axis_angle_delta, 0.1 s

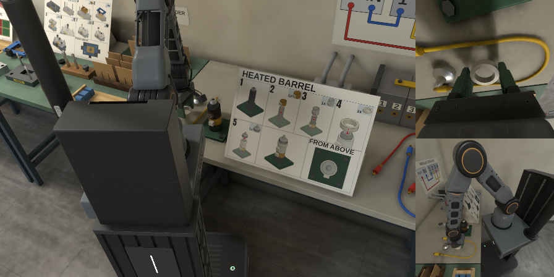R 392 0 857, 0 0 -100, -92 40 0, 51. Base. Camera -715 -283 1769, 71 14 -69, 10 -99 -10

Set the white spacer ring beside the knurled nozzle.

position: 0.1 -0.1 -1.8; rotation: 0.02 -0.85 0.53 0.2; gripper: 3.8
base: 0.0 0.0 0.0
